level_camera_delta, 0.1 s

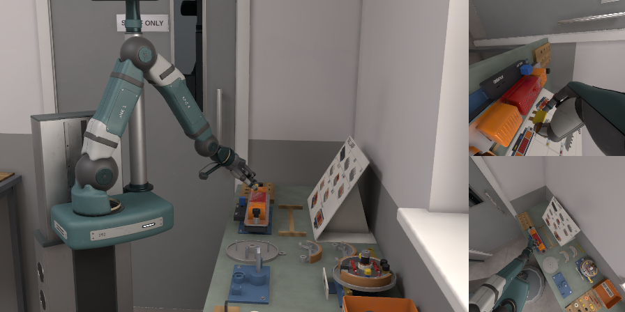R 73 498 1683, 71 69 -13, 18 0 98, 13, tips 17 28 124, 17 65 125, 7 45 63. Base. Camera 627, 0 23 97, 100 -1 0

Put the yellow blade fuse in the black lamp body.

R500500500500500500487t503522493i502477492m500500500 B500500538
